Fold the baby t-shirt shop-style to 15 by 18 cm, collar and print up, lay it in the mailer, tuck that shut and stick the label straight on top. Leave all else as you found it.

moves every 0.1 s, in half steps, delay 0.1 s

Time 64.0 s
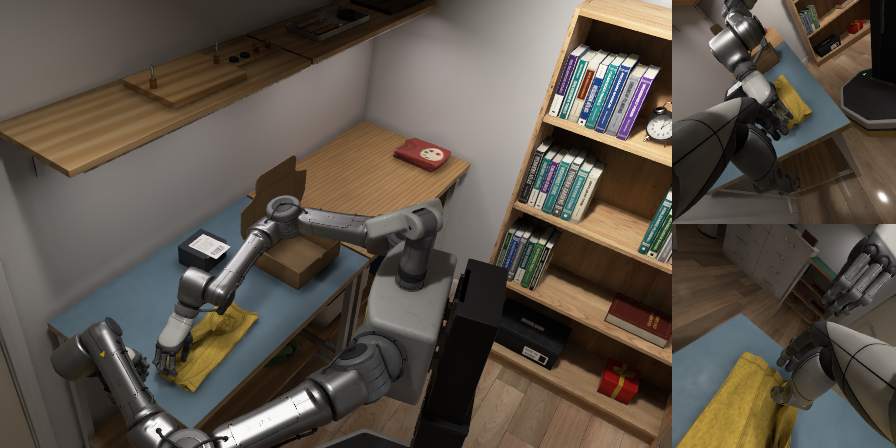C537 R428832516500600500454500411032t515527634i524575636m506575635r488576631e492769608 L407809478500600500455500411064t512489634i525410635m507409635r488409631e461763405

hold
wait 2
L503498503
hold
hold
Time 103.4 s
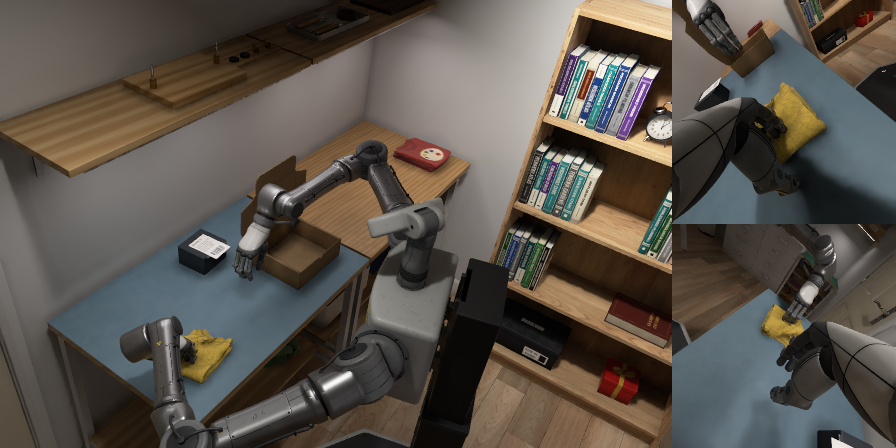C537 R469811593500600500447500415034t514526635i525576636m506576636r488576632e554746661 L428839516500600501454501411070t512490634i524404635m506405635r488407632e457782421

L484512464i500506500m500505501
L484512462i500506500
L485512460i500506500
L483512459m500504501
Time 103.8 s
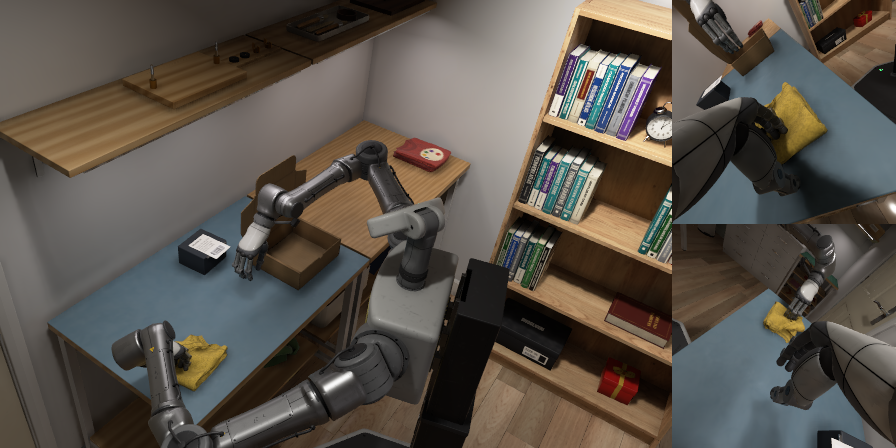C537 R469811593500600500447500415034t514526635i525576636m506576636r488576632e554746661 L424839510500600501454501411067t512490634i525407635m506407635r488407632e459781417

L481512459i500505501
L483512459i500505501m501504501
L484512462
L484512462496500501500
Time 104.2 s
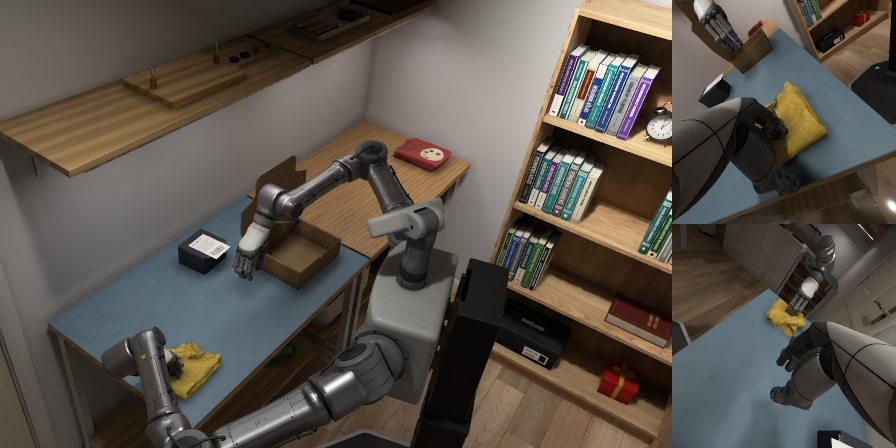C537 R469811593500600500447500415034t514526635i525576636m506576636r488576632e554746661 L421839504500600501454501411066t512490634i525408635m506408635r488407632e460781414

L484514462502498499500
L484516462508498494500m500502501
L486518464511500493500i499503500e506508493
L485520466512500493500
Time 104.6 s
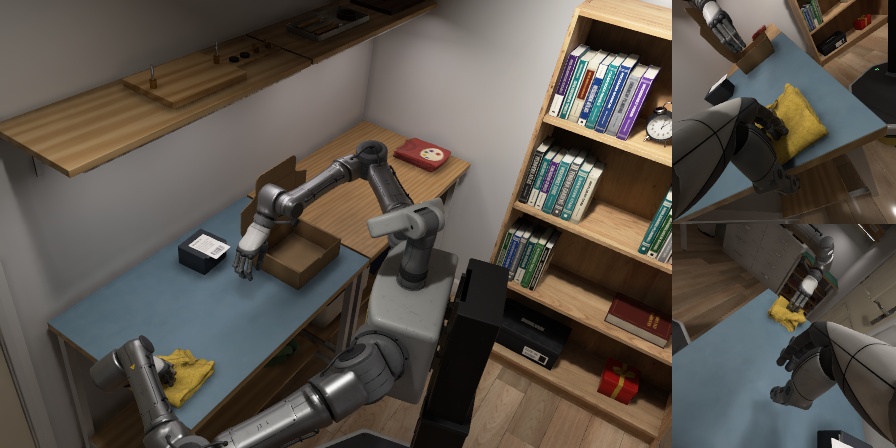C537 R469811593500600500447500415034t514526635i525576636m506576636r488576632e554746661 L417840496504600507455508411065t512490634i525409636m507408636r488407632e462781411

L485522466515500492500
L487522467515500490500i500503500
L488522469515500490500
L489522474515500490500
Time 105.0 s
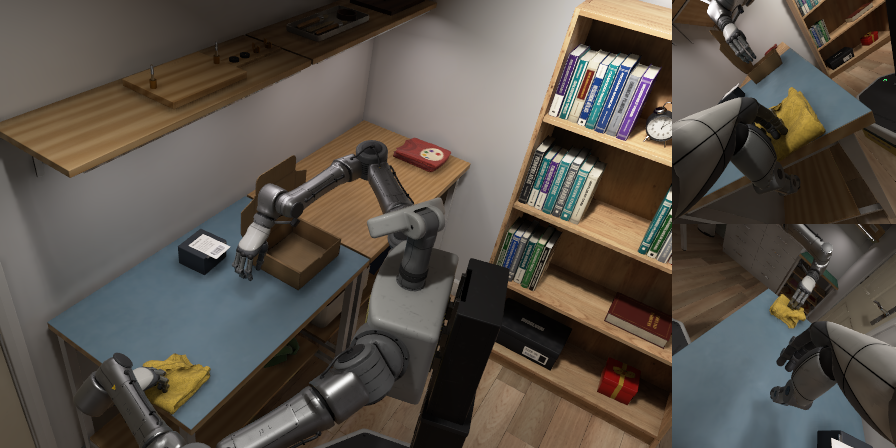C537 R469811593500600500447500415034t514526635i525576636m506576636r488576632e554746661 L415841491510597521456524414067t512490634i525408635m507406636r488407632e464785410

L490522476517500491500
L494522479517500491500m499507500
L495522482515500490500
L496518484515500490500i500505500m499508499
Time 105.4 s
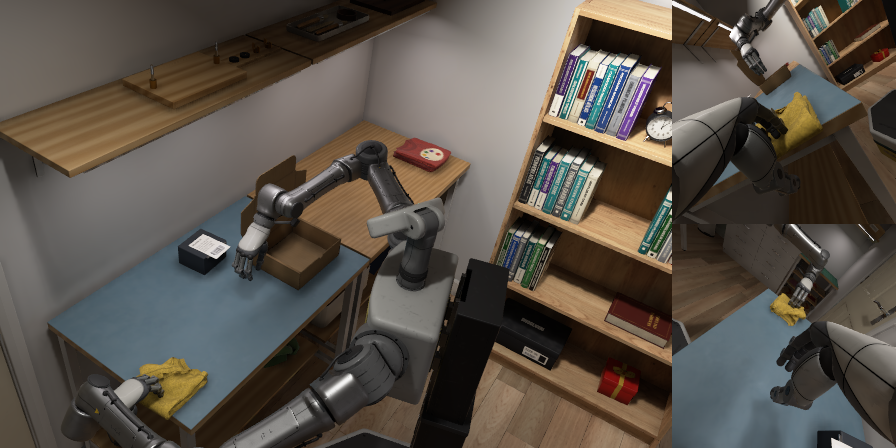C537 R469811593500600500447500415034t514526635i525576636m506576636r488576632e554746661 L413843488517592535458539418068t512490634i525407635m507404636r488407632e465789412

L499512489518500489500i500506500m500509499r501501500
L500506494520500489500m500509499
L501498496522500488500m500508499
L502494499522500488500
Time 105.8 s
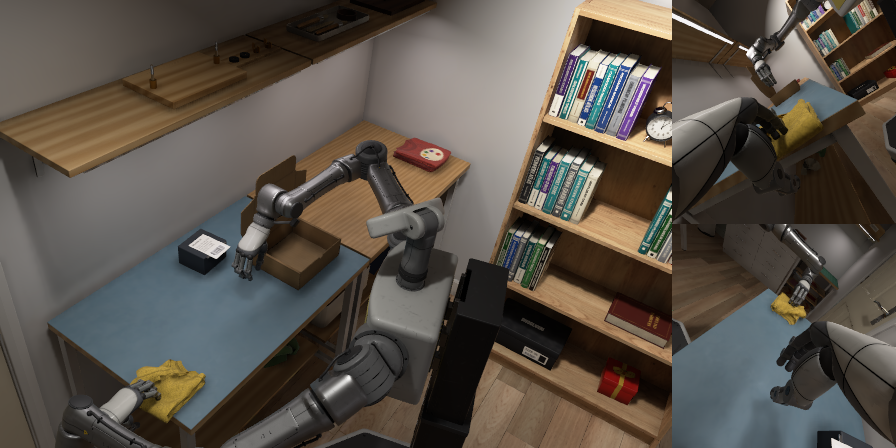C537 R469811592500600500447500415034t514526635i525576636m506576636r488576632e554746661 L412844487525583550462556426064t512490634i525410635m506410635r489408632e465795417

L504494501522500488500
L504496501525500487500i500499500m501500500
L504498501525502487500i500497500m500496500
L505498504525502487500i500496500m500495500r499500500
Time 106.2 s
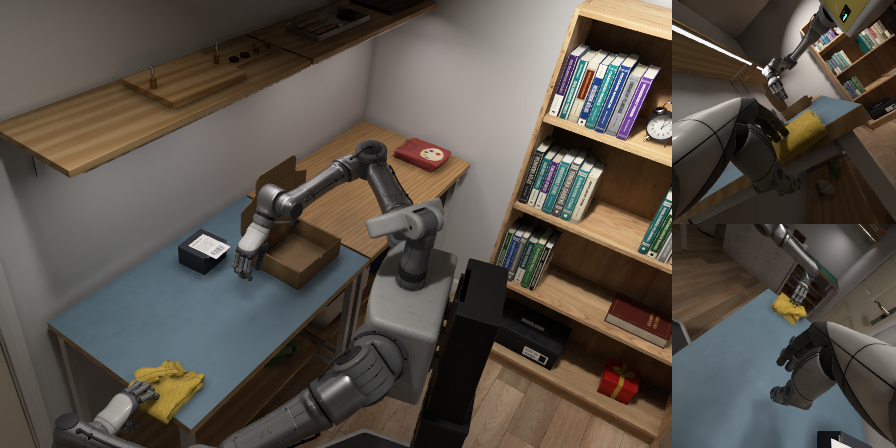C537 R469811592500600500447500415034t514526635i525576636m506576636r488576632e554746661 L413843487532572562468570436061t512490634i525412635m506414635r489408632e464798421

L505498506524500488500m500495500
L505500506522500488500m500497501
L505500504513500491500
hold
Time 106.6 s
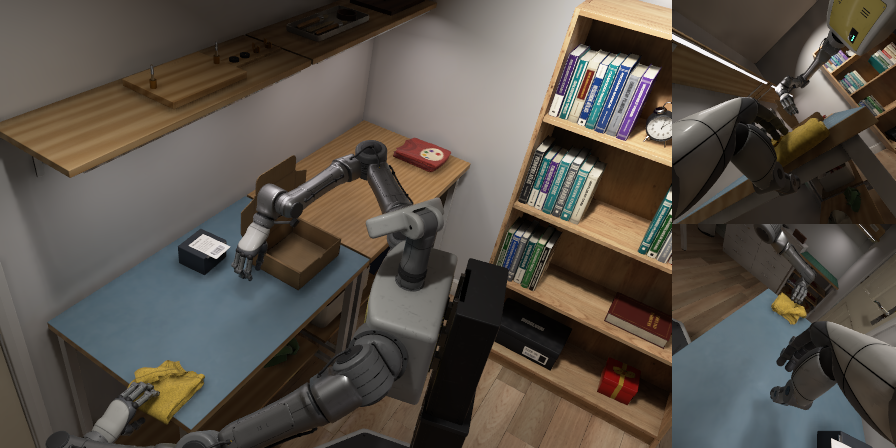C537 R469811592500600500447500415034t514526635i525576636m506576636r488576632e554745661 L413843489538554575475584452066t512490634i525408635m506408635r488408632e460799434

hold
hold
hold
hold
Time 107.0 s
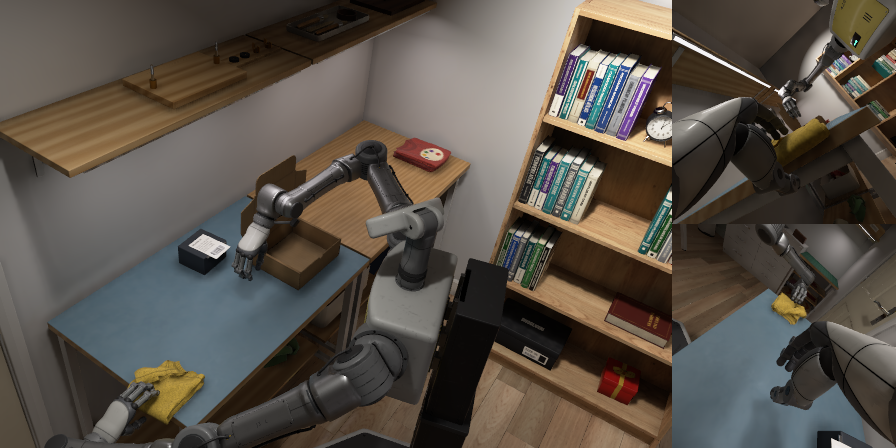C537 R469811592500600500447500415034t514526635i525576636m506576636r488576632e554745661 L413843489539554575476584452066t512490634i525408635m506407636r488408632e460799435

L506496500
L508494500
hold
hold
hold
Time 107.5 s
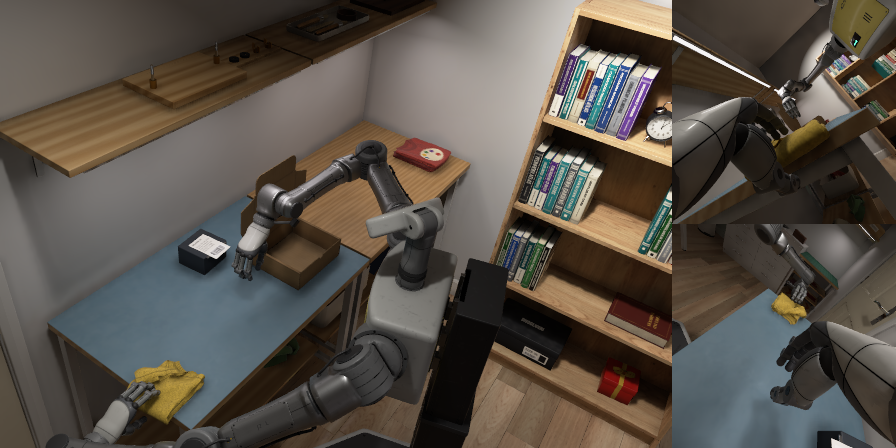C537 R469811592500600500447500415034t514526635i525576636m506576636r488576632e554746661 L414843489539554575476584452066t512490634i525408635m506407636r488408632e461800433

L507500506t500497500i500502500m500502500r500502500
L511500512t500495500r500504500
L513500512t501483499i500509500m500505499r500505500e503502497
L512500510501500502500t500498500i500502500m500503500r500502500
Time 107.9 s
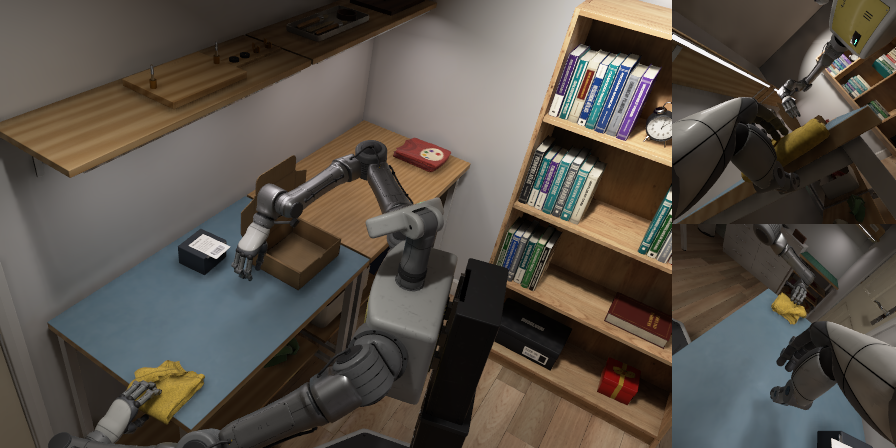C537 R469811592500600500447500415034t514526635i525576636m506576636r488576632e554746661 L415843491539554575476584452057t513484634i525412635m506410635r488411632e462801431

L510500509t500498500i500504500m500505500r500503500
L508500509t500500501i500504500m500505500r500505500
L507498506m500505500
Lt501497500i500505500m500505500r500505500
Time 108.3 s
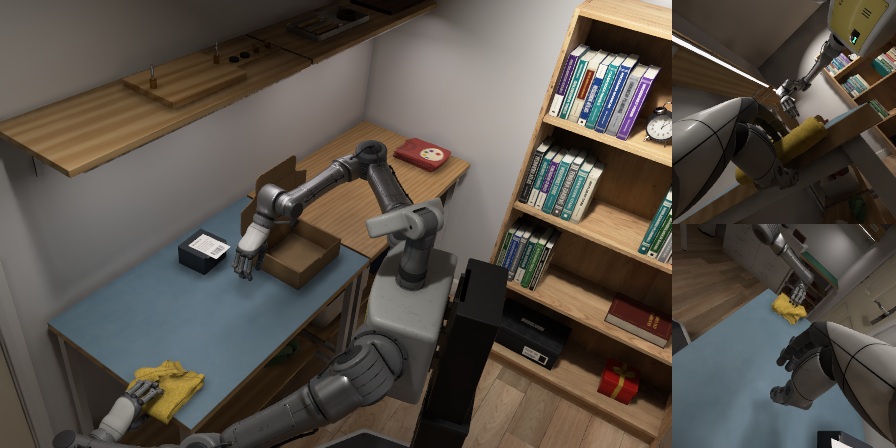C537 R469811592500600500447500415034t514526635i525576636m506576636r488576632e554746661 L416844493538554575475584452049t513481634i525416635m506415635r488415632e463802431

Lt500494499i500504500m500502500r500506500
Lt500499500i500501500r500502500
Lt500498500i500503500m500503500r500503500
Lt500497500i500503500m500502500r500504500
Lt501489498i500508499m500504499r500505500
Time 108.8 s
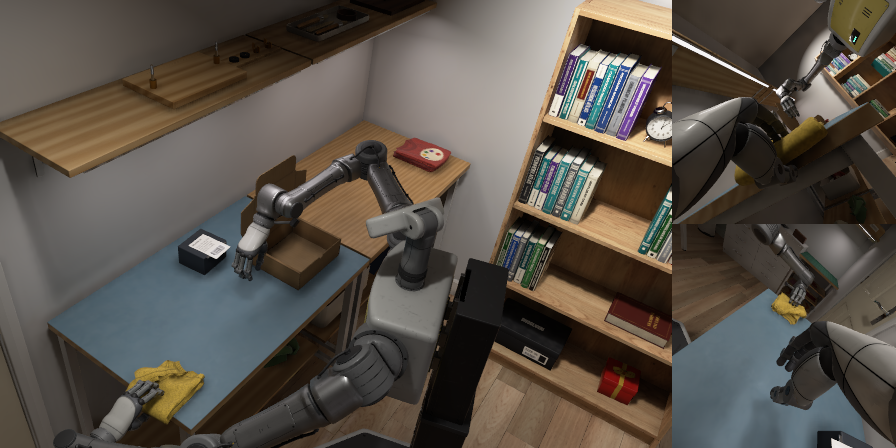C537 R469811592500600500447500415034t514526635i525576636m506576636r488576632e554746661 L416844493538554575475584452041t514477634i525421636m506420635r488421632e463802430

Lt500499500i500501500m500502500r500500499
L502496499i500501500r500501500
L503494497t500493499i499505499m500503500r500504500
L501494496t502478494i499514497m500506498
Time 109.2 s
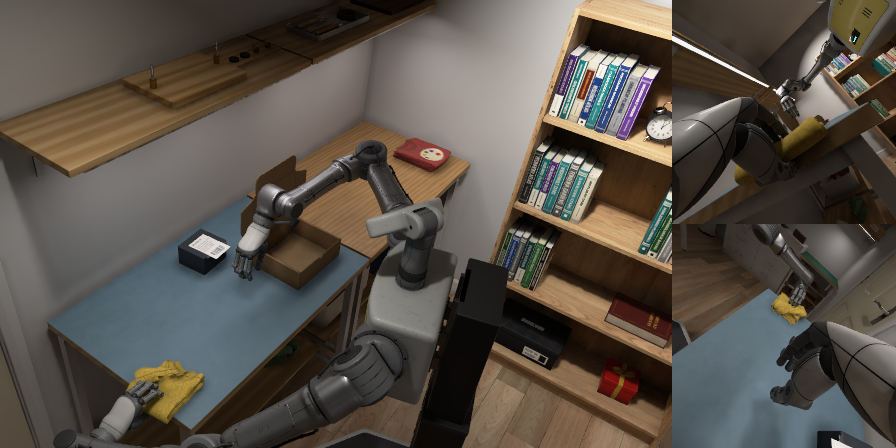C537 R469811592500600500447500415034t514526635i525576636m506576636r488576632e554746661 L416844493538554575475584452034t515474634i525424635m506422635r488423631e463802430

L501494496t504466488i498520494m500510497
L501494496t503471488i499518494m500510497r500503500
L501496496t501482493i499513496r500504500
L501496496t500489496i499511497m500505499r500505500
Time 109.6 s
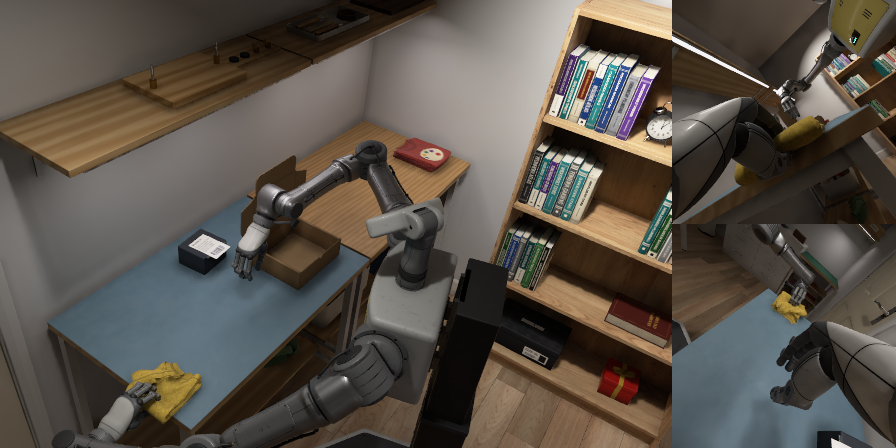C537 R469811592500600500447500415034t514526635i525576636m506576636r488576632e554746661 L415843492538554575475584452005t518453629i524434633m506430633r488429632e463801430

L501496496t500488495i498513496m500506499r500504500
L502496494t500486494i498515495m500507499r500504500
L502496494t500492497i499511497m500505499r500503500
L502496494t499497500i500508499m500503500r500503500
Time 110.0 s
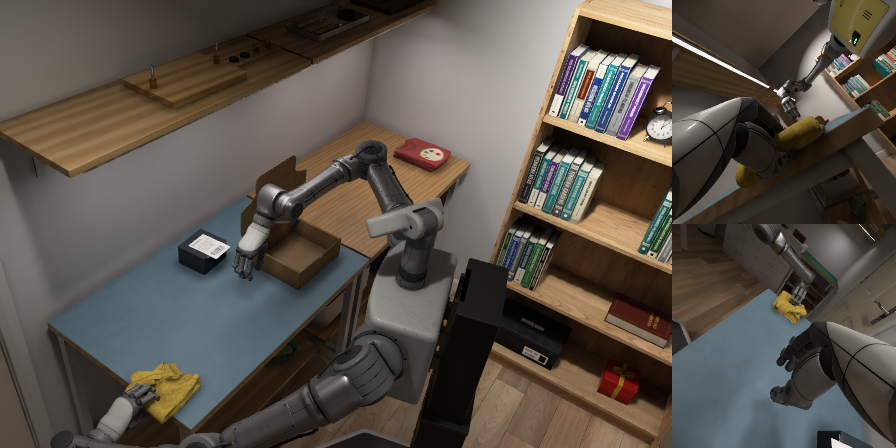C537 R469811592500600500447500415034t514526635i525576636m506576636r488576632e554746661 L415842491538554575475584452005t518454630i524434634m506432634r488434632e463801430

L501496496t499496499i499509498
Lt499494498m500504499r500502500
Lt500492498i499509497r500502500
Lt500492498m500504499
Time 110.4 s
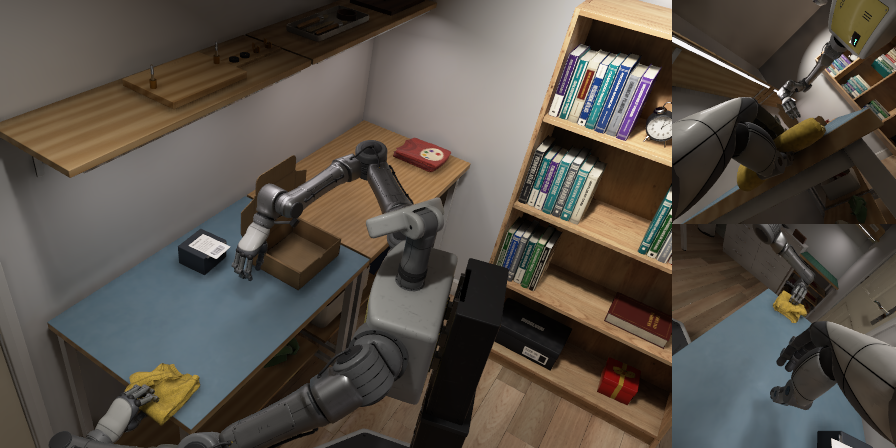C537 R469811592500600500447500415034t514526635i525576636m506576636r488576632e554746661 L415842490538554575475584452006t518456631i524435635m507433635r488437632e462801430

Lt500492498
Lt500492497m500504499r500502499
Lt500491497i499509497
Lt500491497m500505498
Lt500491497r500501500
Lt500491497i498510497
Lt500491497r500501500
Lt500491497
Lt500491497
R506496502t500498500i500501500m500501500r500501500 L502494499498500501500t500490497r500501500
R512488508500502500500 L502486499495500503500t500490497
R519482514r500501500 L504478501494500505500t500490497i499510497
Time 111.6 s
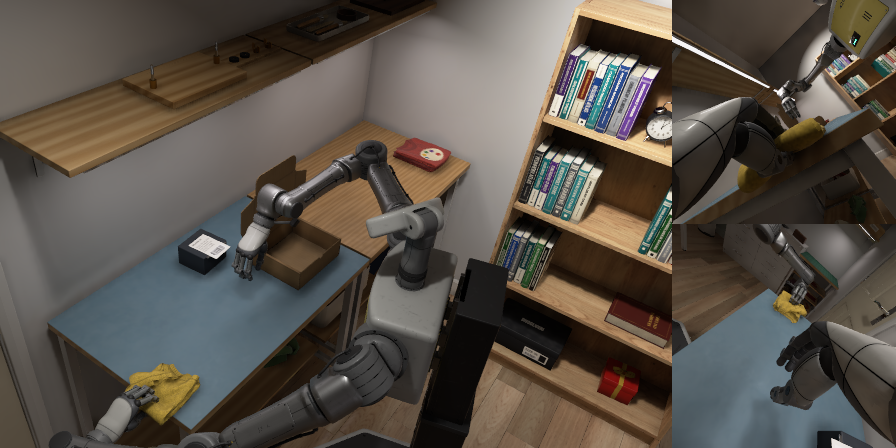C537 R469811593500600500447500415034t514526635i525576636m506576636r488576632e554745661 L415842490538555575475584452005t518456632i524436635m507434635r488439631e462800430

R521480514500502500500i500501500m500501500r500502500 L506472502493500504500t500490496m499505499r500502500
R519480512500504500500t500499500i500502500m500501500 L506470502493500504500t500490496i499511497
R519482514t500498500m500502500r500502500 L505470504493500504500t500489496m500505498
R517482513500502500500 L505466506493500504500t501489496m500505498
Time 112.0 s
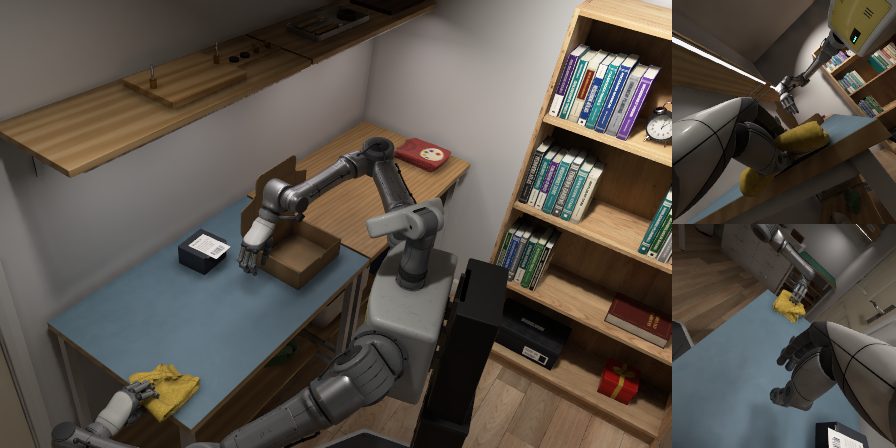C537 R473807596500600500445500417037t514524635i525578636m506578636r488579632e561742662 L415837491537560571472580446005t518456633i525437636m506435635r488441632e465799421

R517484513500502500500t500498500i500502500m500502500r500502500 L506462508488500507500t501488496m500505498r500501500e501474469
R517484511500502500500r500501500 L509458511482500511500t501488496i498511496e499466462
R517484511500502500500t500498500m500502500r500502500 L511454514480500513500t501486495i498512496m500506498e498462464
R516484511500504500500 L513452519480500511500t501482493i498514495m500507498
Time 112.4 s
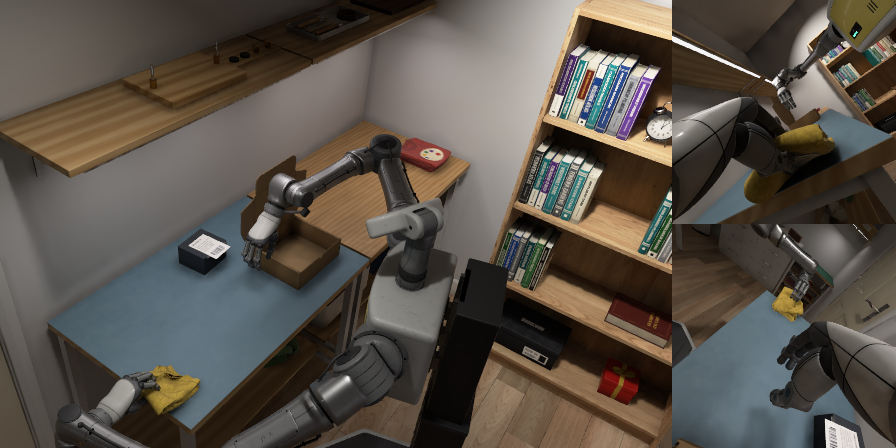C537 R476804599499600500444499417041t514522635i525580636m506580636r488580632e566739662 L416829493533570563467571438004t517457633i525437636m506435635r488442632e465792413

R514486508t500498500i500502500m500502500r500502500 L513450520480500511500t502478491i498516494m500508497
R512488508501502498500 L514450523480498511500t502481492i498514494m500507497r500501500
R510488507t500498500m500502500r500502500 L516452524480498511500t501485495i498512496m500506498
R510490507500502500500 L516456524480500511500t501487495i498511496m500505498
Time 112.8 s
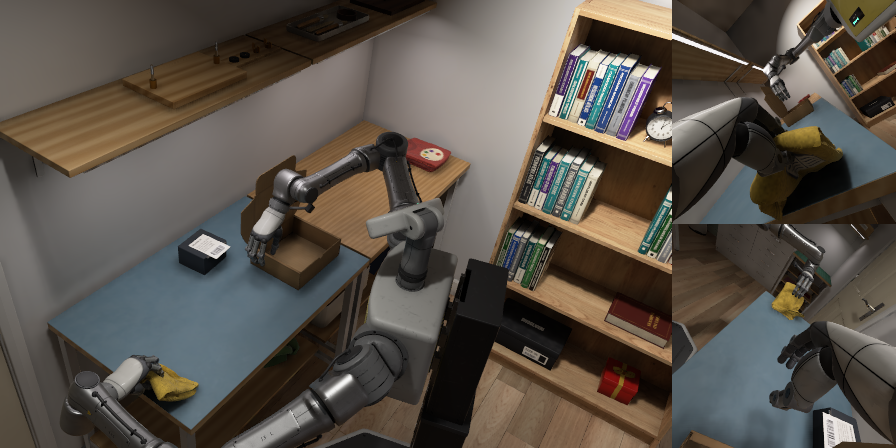C537 R479802601500600500442500419045t514520634i525582636m506582636r488582632e569737662 L418821496527580553463560429004t517457633i525438636m507436635r488442632e465786409

R511490505500504500500t500498500i500502500r500502500 L515456525480500513500t501486495
R509492505500504500500 L519458528478500512500t501486495m500506498r500501500e485452500
R507492504t500498500i500502500m500502500r500502500 L519460533478500512500t501484494i499512496e484452506
R505494504500502500500 L519460533478500512500t501483494e482454511
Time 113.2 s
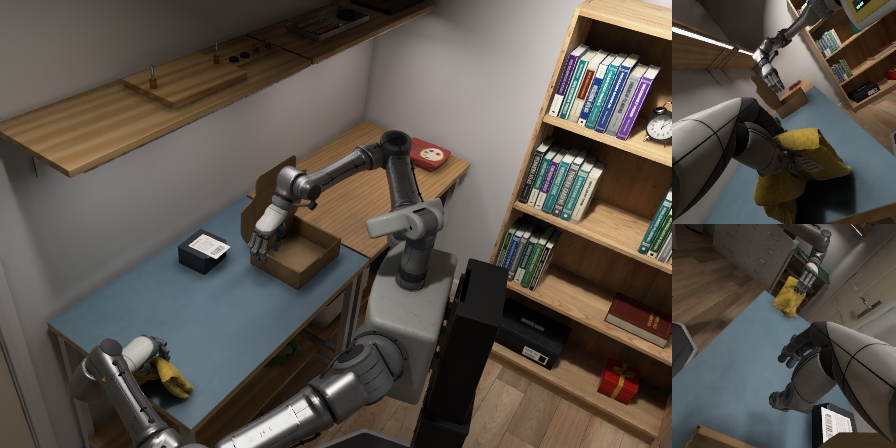C537 R480800602500600500440500420048t513519634i525583636m506583636r488584632e571736662 L421813501520590539459544420004t517458633i524438636m507436635r488442632e463777407

Rt500498500i500502500m500502500 L521462533478500512500t501484494
R504498501500502500500 L522462532478500512500t501485495r500501499
L521462529478500512500t501484494
R502498499 L519460527482498511500t502482493i497512495m499506497
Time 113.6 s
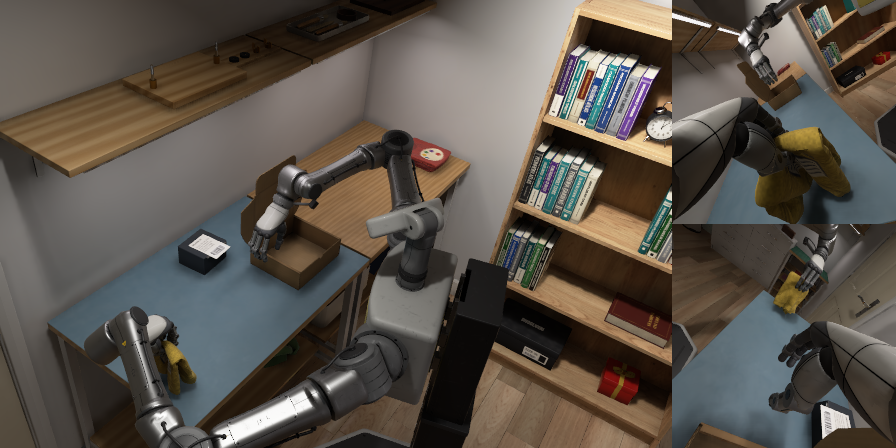C537 R481799603500600500439500421052t513517634i525585636m507585636r488585632e573735662 L425804509511597521456524414004t517458634i526439636m507437635r488444631e458765410

L518462524488496507500t501484494i498511496m499506498
L515464519491494503500t501484494i498511496
L515462519493492504500t501484494
L514462517493490504500t502484494
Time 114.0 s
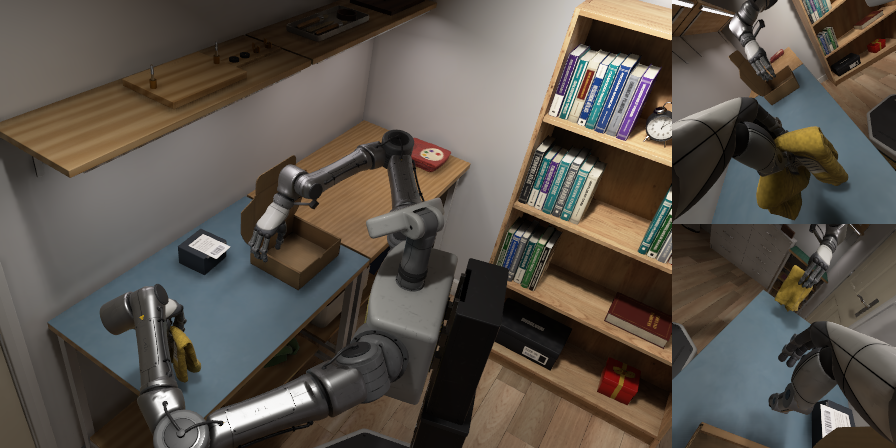C537 R481799603500600500439500421053t513516634i525586636m507585636r488585632e573735662 L427798513506599512457514411004t517458634i526439636m506437636r488444631e456760412

L514464517493490504500t502483494
L514462515493492504500t502483494e492464512
Re496500501 L514462515491492503500t502483494r500501500e489464516
L513462512491492503500t502483494
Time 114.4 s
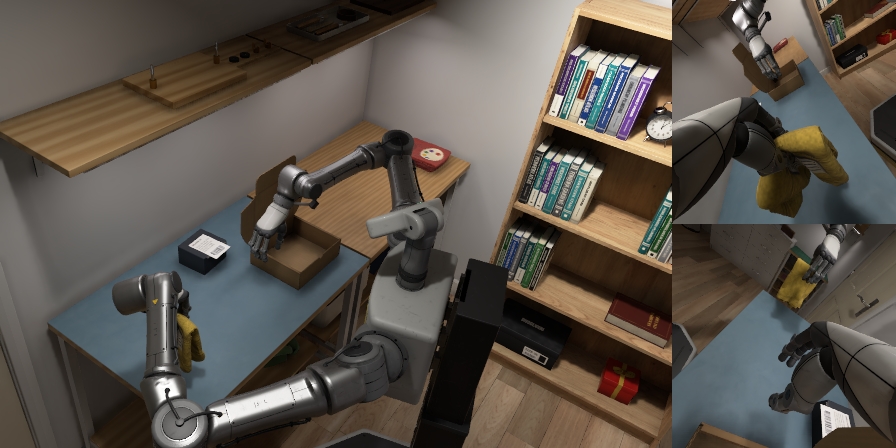C537 R481799603500600500439500421053t513516634i525586636m507585636r488585632e573735662 L430789517502600506464506407004t517459634i525440636m506438636r488444631e455752415

L513462512493492504500t502483494
L510472507493492502500t502483494
L505484504t502483494
Lt502483494
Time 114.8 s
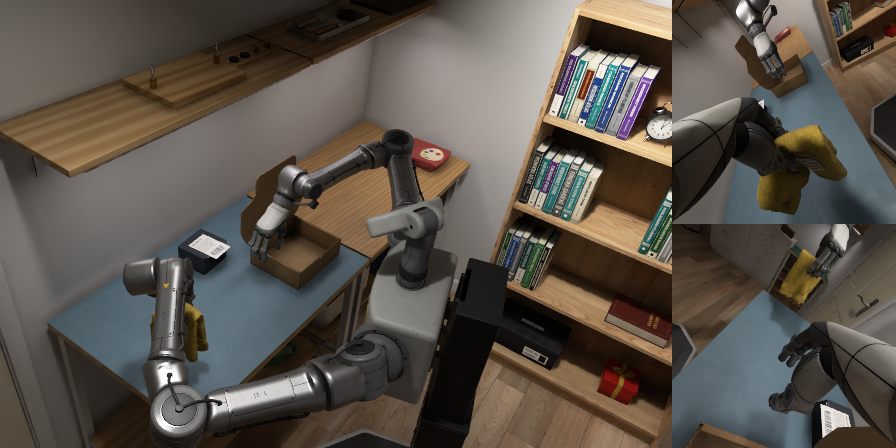C537 R481799603500600500439500421053t513516634i525586636m507585636r488585632e572735662 L432783519500600500469500405004t517459634i525440636m506438636r488445631e454748417

Lt502483494
Lt502483494
Lt502483494
Lt502483494
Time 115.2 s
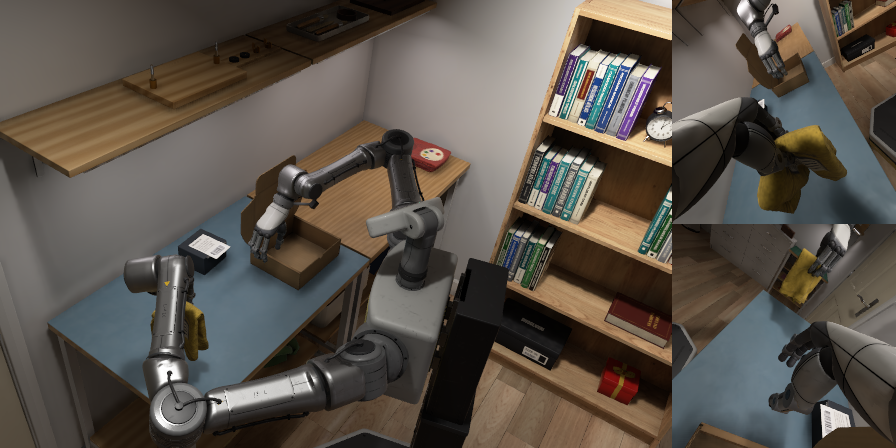C537 R481799603500600500439500421053t513516634i525586636m507585636r488585632e572735662 L432783519501600500469500405004t517459634i525440636m506438636r488445631e454747417

L501500496499500502500t502483494
Lt502483494
Lt502483494
L501498498t502483493
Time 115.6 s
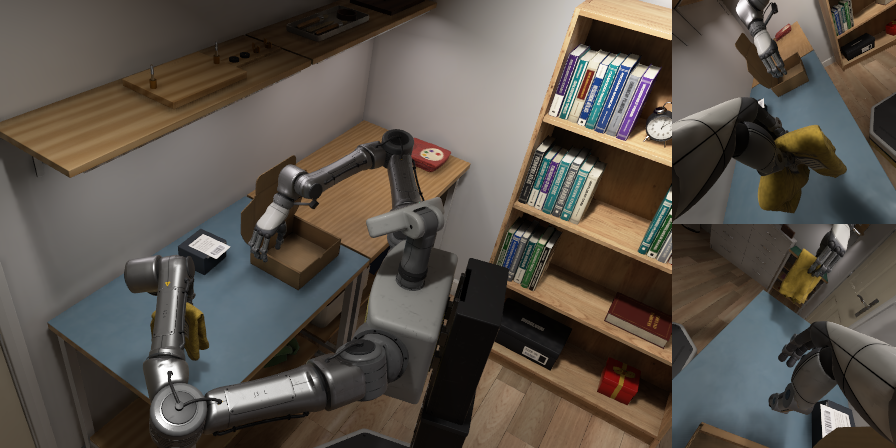C537 R481799603500600500439500421053t513516634i525586636m507585636r488585632e572735662 L432783519500600499469499405004t517459634i525440636m506438636r488445631e454747417

Lt502483493
Lt502483494
Lt502483494
Lt502483494
